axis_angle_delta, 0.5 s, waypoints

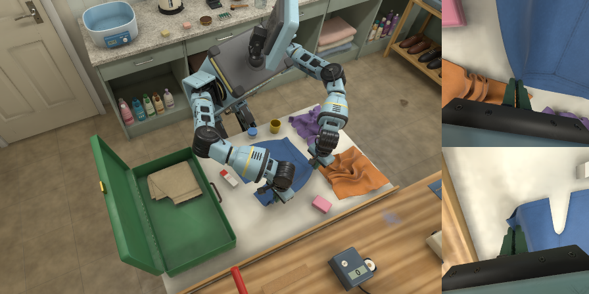R 612 -282 92, -2 1 -100, -100 6 2, 4. L 591 -10 47, -3 0 -100, -100 9 3, 4. Base. Camera 929 -781 1240, -47 34 -81, 61 79 -3

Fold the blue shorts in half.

right position: -3.7 0.3 3.5; rotation: -0.03 0.99 0.14 1.1; gripper: 0.5
left position: -1.3 0.1 1.6; rotation: -0.18 0.98 0.11 0.8; gripper: 0.6
base: -0.1 0.0 0.0
